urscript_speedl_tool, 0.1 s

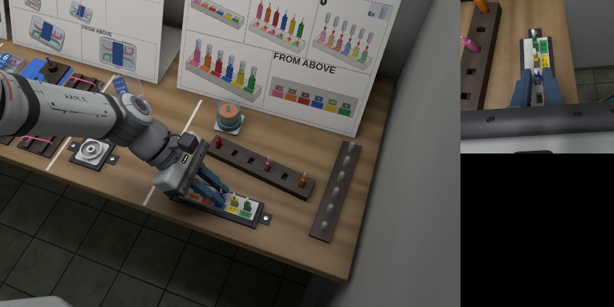R -44 697 357, 65 72 -25, -36 1 -93, 14. Base. Camera 741, -3 84 54, 100 3 0

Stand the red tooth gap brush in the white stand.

speedl(in_tool([0.011, -0.011, -0.107, 0.11, -0.01, -0.13]), a=5)
rq_move(199)
set_base([0.000, 0.000, 0.00])
